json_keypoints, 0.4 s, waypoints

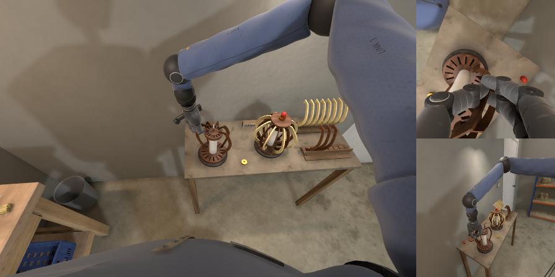R 678 142 206, 16 -9 -98, 76 65 6, 0, tips 0 -6 175, 15 2 175, -15 7 177. Base. Head 8 53. Camera 132 8 872, 60 8 -80, 14 -99 0
{"arm": {"points": [658.9, 153.3, 324.2, 670.3, 135.7, 205.6, 685.4, 148.7, 206.8], "thumb": [0.0, -6.0, 174.5], "index": [15.2, 2.4, 174.8], "middle": [-15.2, 6.6, 177.4]}, "base": [0.0, 0.0, 0.000], "head": [0.136, 0.921]}

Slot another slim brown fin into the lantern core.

{"arm": {"points": [659.4, 152.0, 322.6, 670.6, 134.6, 203.9, 685.9, 147.4, 205.2], "thumb": [0.0, 15.6, 162.9], "index": [15.2, -13.5, 166.2], "middle": [-15.2, -21.3, 161.4]}}
